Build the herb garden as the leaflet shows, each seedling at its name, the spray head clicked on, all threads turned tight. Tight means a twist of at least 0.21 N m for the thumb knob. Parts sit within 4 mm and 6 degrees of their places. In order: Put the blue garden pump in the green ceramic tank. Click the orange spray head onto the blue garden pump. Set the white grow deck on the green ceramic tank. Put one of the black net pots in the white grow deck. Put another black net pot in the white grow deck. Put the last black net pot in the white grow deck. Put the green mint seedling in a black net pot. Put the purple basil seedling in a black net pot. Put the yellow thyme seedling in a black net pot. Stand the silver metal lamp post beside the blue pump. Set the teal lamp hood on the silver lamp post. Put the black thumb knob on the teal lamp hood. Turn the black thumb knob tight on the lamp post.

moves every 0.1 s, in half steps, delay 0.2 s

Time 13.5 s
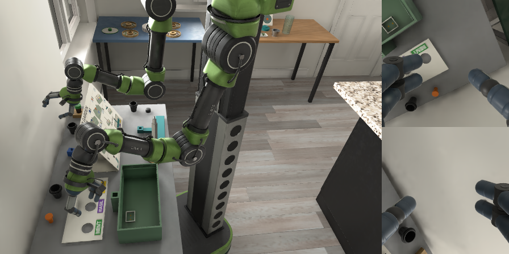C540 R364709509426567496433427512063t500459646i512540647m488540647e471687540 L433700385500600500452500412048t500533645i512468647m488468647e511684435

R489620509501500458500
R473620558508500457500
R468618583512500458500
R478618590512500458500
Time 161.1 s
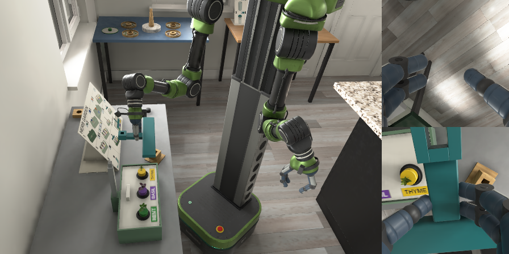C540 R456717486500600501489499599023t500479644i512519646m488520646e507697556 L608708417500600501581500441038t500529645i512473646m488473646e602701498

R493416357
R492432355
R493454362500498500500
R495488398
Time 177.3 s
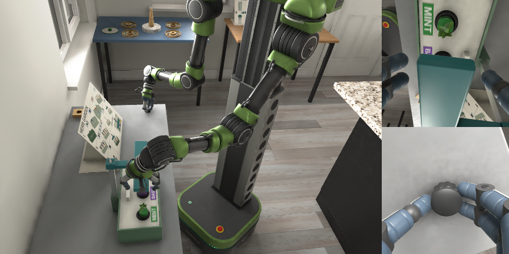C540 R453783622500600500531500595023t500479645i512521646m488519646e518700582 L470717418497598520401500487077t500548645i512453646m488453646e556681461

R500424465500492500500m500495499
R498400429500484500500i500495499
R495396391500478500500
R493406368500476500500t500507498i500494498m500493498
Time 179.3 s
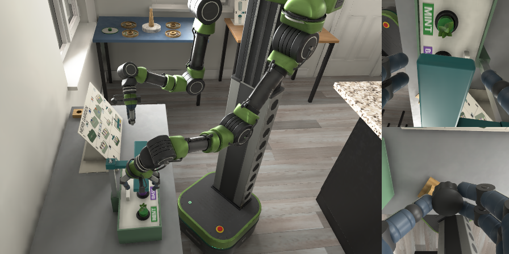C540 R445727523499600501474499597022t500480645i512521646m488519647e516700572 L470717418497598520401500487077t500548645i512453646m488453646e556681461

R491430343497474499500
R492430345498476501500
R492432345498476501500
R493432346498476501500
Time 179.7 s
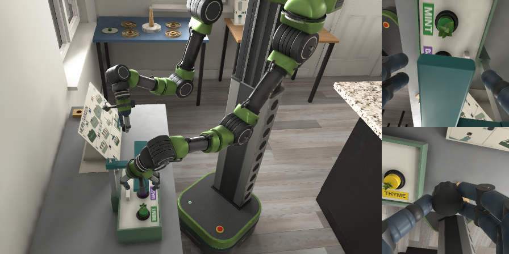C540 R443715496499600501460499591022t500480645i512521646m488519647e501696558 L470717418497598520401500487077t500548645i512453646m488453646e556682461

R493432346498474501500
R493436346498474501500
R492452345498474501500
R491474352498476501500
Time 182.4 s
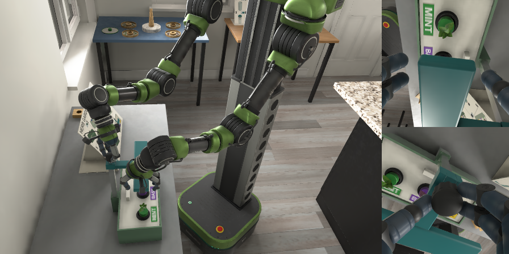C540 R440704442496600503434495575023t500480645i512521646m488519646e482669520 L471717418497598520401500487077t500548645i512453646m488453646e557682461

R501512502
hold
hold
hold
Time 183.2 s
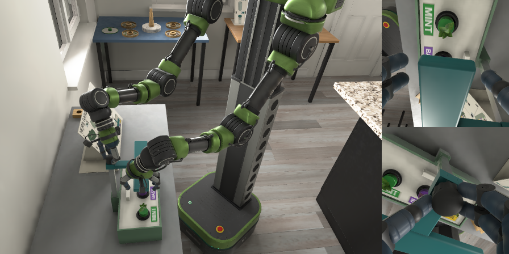C540 R440707442497600503436496577023t500480645i512521646m488519646e482670520 L471717418497598520401500487075t500546645i512455646m488454646e557682461

R501500502497598499500t500507498i500494498m500493498 Lt500497500i500503500m500502500
R501500502498602501500t500508498 Lt500494499i500504499m500504499
R503500501498602501500 Lt500490498i500508499m500508499
R503500501499596503500 Lt500491498i500507499m500507499
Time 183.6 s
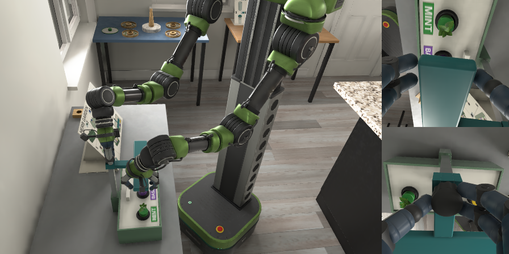C540 R439707442500600501479499598023t500480645i512520646m488519646e486676525 L470717419497598520401500487057t500537645i512463646m488463647e557682461

R501500502498568501500 Lt500492499i500507500m500507500
hold
R501500502500512500500 Li500507499
hold
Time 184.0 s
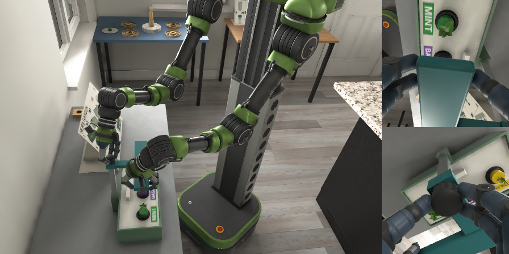C540 R439707442500600500536500593022t500480645i512520646m488519646e492680526 L470717418497598520401500487051t500534645i512466646m488466646e556682461

hold
hold
R501496502501498502500t500504499i500497499m500497499
R501494502501492502500t500499500i500499500m500499500
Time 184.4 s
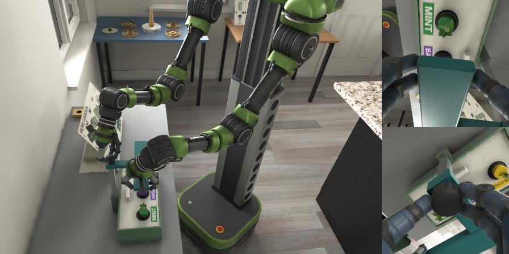C540 R439707442500600500539500592022t500480645i512520646m488519646e492680526 L470717418497598520401500487051t500534645i512466646m488466647e556682461

R503494501501478502500t500498500i500501500m500501500
R503496501500462504500t500497500i500503500m500503500
R503496503501436506500
R502496504499414509500
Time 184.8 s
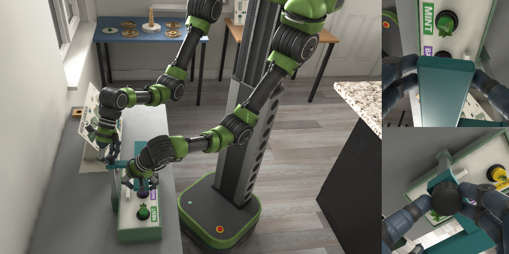C540 R439707442500600501532500595026t500478645i512522646m488520647e491679526 L470717418497598520401500487051t500534645i512466646m488466647e556682461

R502498504499400509500
R503498501498394510500t500499500m500501500
R503498503495394509500i500499500m500501500
R502498504495394509500m500501500
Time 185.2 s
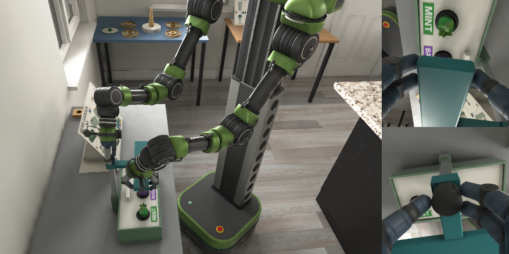C540 R439707442494600500484500599029t500476645i512524646m488522647e489678526 L470717419497598520401500487051t500534645i512466646m488466647e557682461

R502498504492394508500
R502498504492392508500i500500501
R500498504491392504500
R502498504491398504500
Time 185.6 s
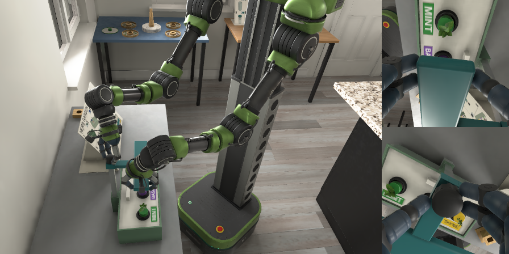C540 R439707442491599492429500570030t500476645i512523646m488523647e485675525 L470717418497598520401500487051t500534645i512466646m488466647e557682461

R501498502494428501500
hold
hold
R502498504500498500500
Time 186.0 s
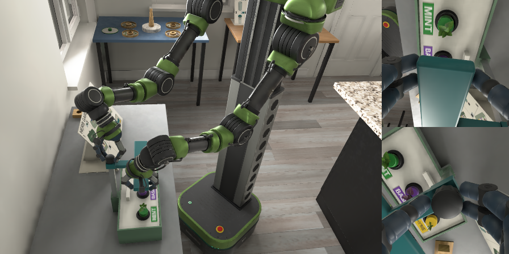C540 R439707442496599483403500524030t500476645i512523647m488523647e480669521 L470717418497598520401500487051t500534645i512466646m488466647e557682461

hold
hold
R501498502500504500500t500501500i500498500m500499500
R503498501500510500500t500506499i500495499m500495499
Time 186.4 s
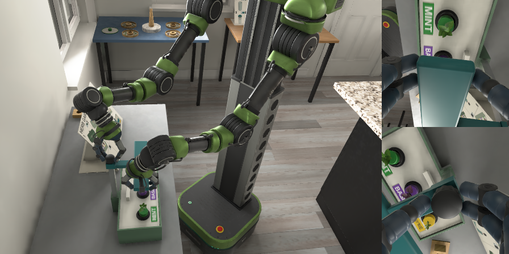C540 R439707442496599483402500522030t500476645i512523647m488523647e479668521 L470717419497598520401500487051t500534645i512466646m488466647e557682461

R503498501500530500500t500502500i500498500m500499500
R503500503500554500500t500507498i500495499m500495499
R503500501501584502500t500511496i500491497m500490497
R504498500501608502500t500514494i500489496m500488496
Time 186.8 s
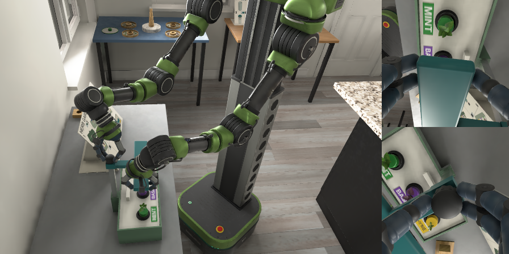C540 R439707442495599484405500531026t500478645i512520647m488522647e480669521 L470717418497598520401500487051t500534645i512466646m488466647e557682461

R504498500498622501500t500513495i500491497
R506496499498628501500i500491497m500488496
R506496498498628501500t500513496
R506496498498628501500
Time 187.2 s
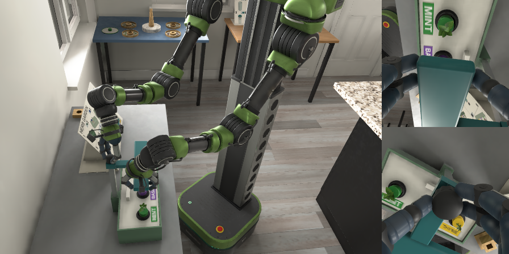C540 R439707442486599491441499581022t500480644i512518646m488521646e486677526 L470717419497598520401500487051t500534645i512466646m488466647e557682461

R505496496499628503500
R506496498497622503500
R506496498497588503500
R506496498
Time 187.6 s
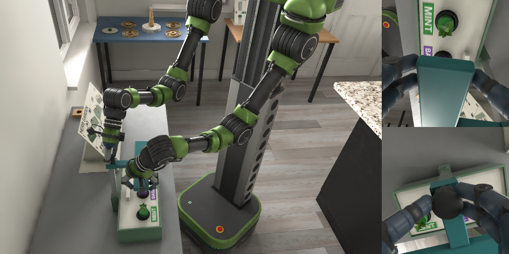C540 R439707442484599503512499599022t500480644i512518646m488521646e493681527 L470717418497598520401500487051t500534645i512466646m488466647e557682461

hold
Rt500512496
hold
hold
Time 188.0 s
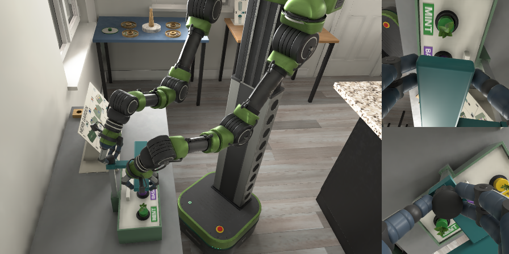C540 R439707442484599506540501592022t500480645i512518646m488521646e496681525 L470717418497598520401500487051t500533645i512466646m488466647e557682461

R507496501502496499500t500506499i500496499m500494499
R507496501502490499500t500501500i500499500m500499500
R508496503502470499500t500499500i500501500m500502500
R506498504500446500500t500498500i500502500
R507498506500416500500t500499499
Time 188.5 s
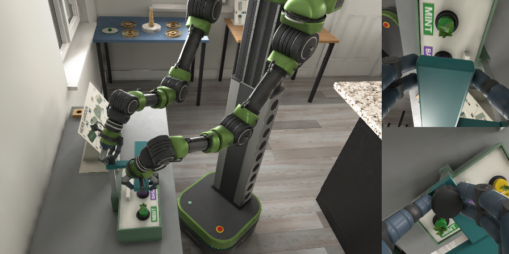C540 R439707442484598506535500594025t500478645i512520647m488522647e496681525 L470717418497598520401500487051t500534645i512466646m488466647e557682461

R502498506500392500500i500500499
R501498506500378500500i500499499
R498498505499374498500
R499498503499372498500t500501500
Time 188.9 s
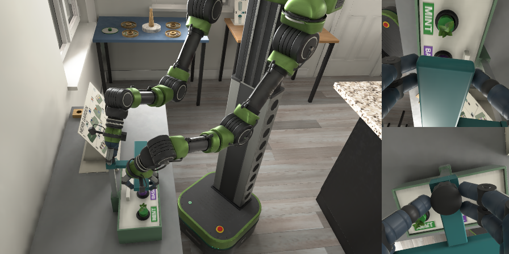C540 R440707442482598497480499598028t500477645i512522646m488523646e492681528 L470717419497598520401500487051t500534645i512466646m488466647e557682461

R499498503499372498500i500498500
R499498503499370498500
R500496504499378498500
R502496504499414498500i500499500
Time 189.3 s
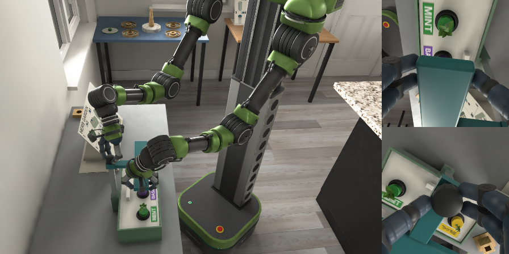C540 R439707442488598487425499566028t500477645i512522646m488523646e486677527 L470717418497598520401500487051t500534645i512466646m488466647e556682461

R503496503499454498500 Lm500507498
hold
hold
hold
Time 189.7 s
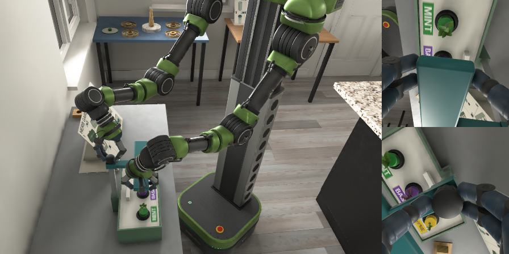C540 R439707442496598483403500524027t500477645i512521646m488523646e480669522 L470717418497598520401500487051t500534645i512466646m488466646e557682461

R501498502502504499500t500502501i500501500m500497500
R501498502502510499500t500501500i500498500m500498500
R503498501500530500500t500505499i500495499m500496499
R503498501500554500500
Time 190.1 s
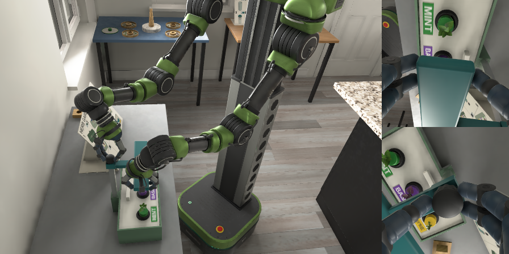C540 R439707442496598483403500524027t500478645i512522646m488522646e480669521 L470717419497598520401500487051t500534645i512466646m488466646e557682461

R503498501501584502500t500505498m500496499
R504498500501606502500t500506498i500495499m500495499
R504498500498620501500t500508497i500494498m500493498
R506498499498624501500t500509497i500493498m500492498
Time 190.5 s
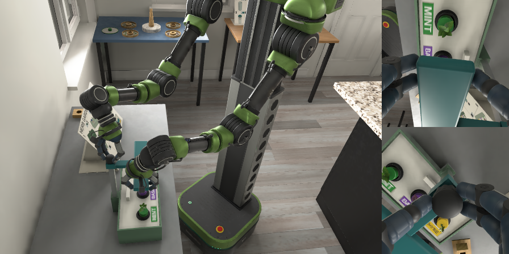C540 R439707442491599487417500555024t500479645i512520646m488521646e482673524 L470717419497598520401500487051t500534645i512466646m488466646e557682461

R504498500498626501500t500510496i500492497m500491497
R506498498498626501500t500511496i500490497m500490497
R506498498499626503500
R506496498499620503500t500512496i500489497m500489497
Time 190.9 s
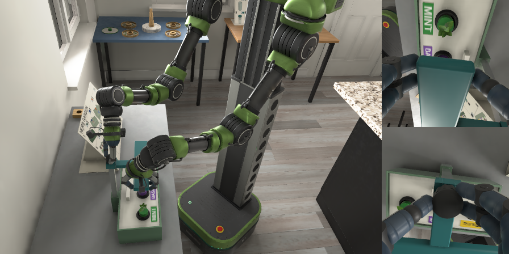C540 R439707442484599497474499597023t500480644i512519646m488521646e490680528 L470717419497598520401500487051t500534645i512466646m488466646e557682461

R506496498499584503500
R506496498499546503500
hold
hold
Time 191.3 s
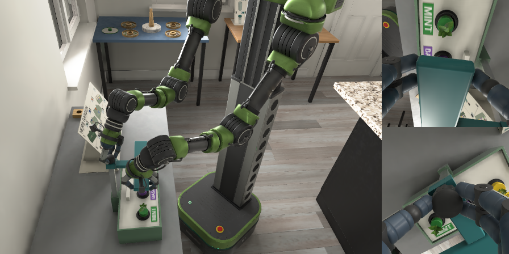C540 R439707442484599506535500594022t500480644i512519646m488520646e495681526 L470717418497598520401500487051t500534645i512466646m488466646e557682461

hold
hold
R503498501500500500500
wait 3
R501498502500500500500
hold
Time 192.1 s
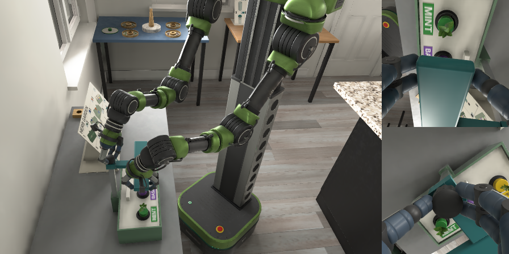C540 R439707442484599506540500592022t500480644i512519646m488520646e496681525 L470717418497598520401500487051t500534645i512466646m488466646e557682461

hold
Rt500511497m500490497
R503498503t500508498i500493498m500493498
R505498502500496500500t500502499i500498499m500498499
R508496503500486500500t500499500i500501500m500501500
R508498503500466500500t500498500i500502500m500502500
R506498504500442500500
R504498505500414500500
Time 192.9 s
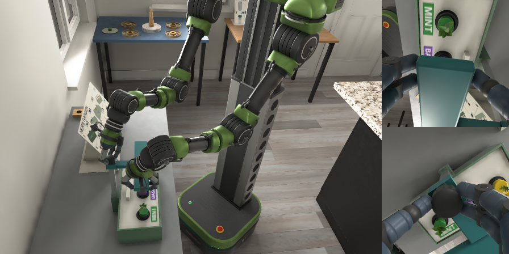C540 R439707442484598506536500593026t500478645i512520647m488521646e496681525 L470717418497598520401500487051t500534645i512466646m488466646e557682461

R502498506500392500500
R500498504500380500500t500501499
R498498505499376498500
R497496503499374498500
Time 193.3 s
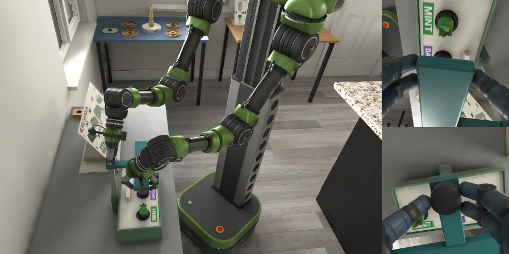C540 R440707442483598497477499597028t500477644i512522647m488522646e492681528 L470717419497598520401500487051t500534645i512466646m488466646e557682461

R499498503499372498500i500498499
R499496503499372498500
R499496503499382498500
R502496504499420498500i500499500
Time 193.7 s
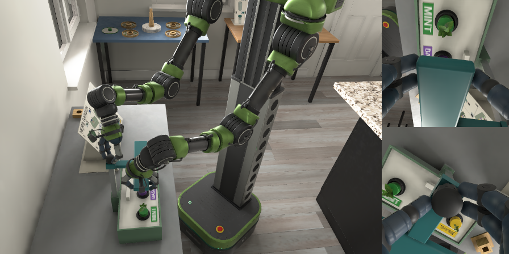C540 R439707442488598487423499564027t500478644i512522646m488523646e486677526 L470717418497598520401500487051t500534645i512466646m488466646e557682461

R503496503499460498500
R503498503
hold
hold
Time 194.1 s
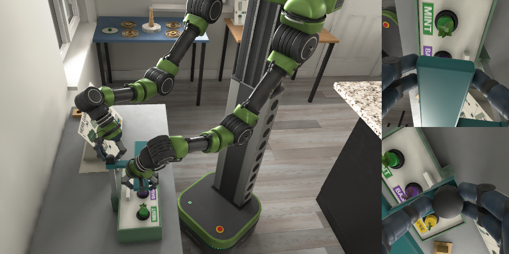C540 R439707442496598483403500524027t500478644i512521646m488523646e480669522 L470717418497598520401500487051t500534645i512466646m488466646e557682461

Rt500498501i500501500
R501498502500502500500t500501501m500497500
R501498502500508500500
R503498501500528500500t500503501
R503498503500554500500t500503499i500496499
